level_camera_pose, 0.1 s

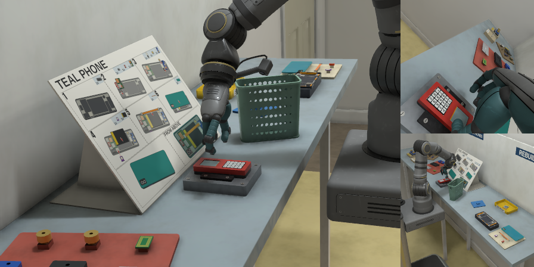R 6 376 961, 1 100 0, -37 0 -93, 32, tips 13 8 92, 13 70 92, 5 36 62. Base. Camera 440, -2 34 94, 100 7 0
R501594490501600500463500407032t500500500i500500500m500500500 B500500500

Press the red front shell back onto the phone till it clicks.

R501586490501600500463500407032t500499500m500501499
